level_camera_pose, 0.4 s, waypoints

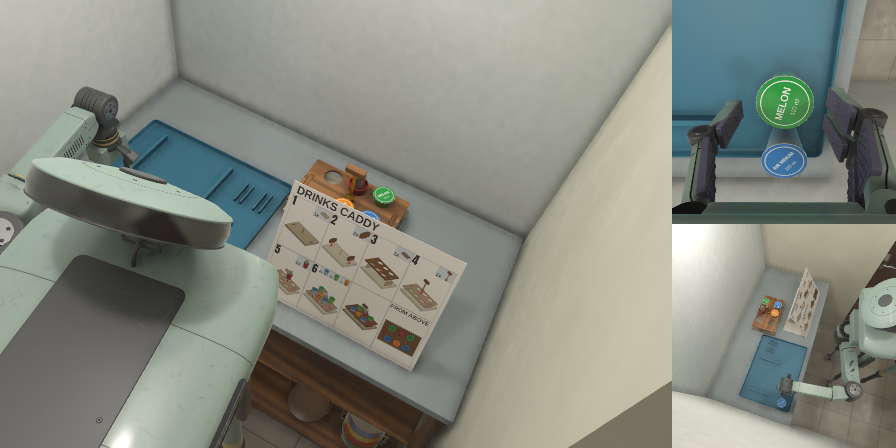R -413 1125 955, 0 100 0, -46 0 -89, 79. Base. Camera 1219, 10 79 61, 99 -13 0
R397781489500600500454500411079 B500500500

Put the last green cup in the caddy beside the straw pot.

R397786489500600500454500411079
